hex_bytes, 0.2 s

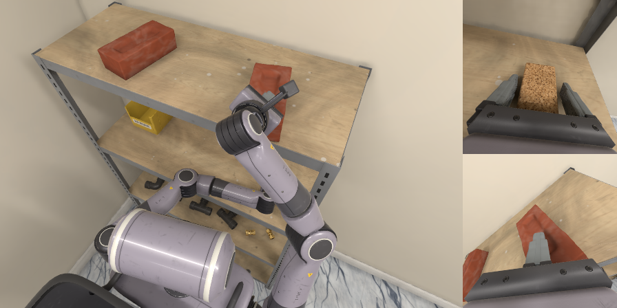R 78 424 467, 33 42 85, 74 44 -51, 0. L 191 955 571, 39 51 77, 89 0 -45, 86. Camera 2004, -1 81 59, 100 1 0

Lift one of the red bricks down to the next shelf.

83D7E478082B85381BFFF8007FF800800800800165
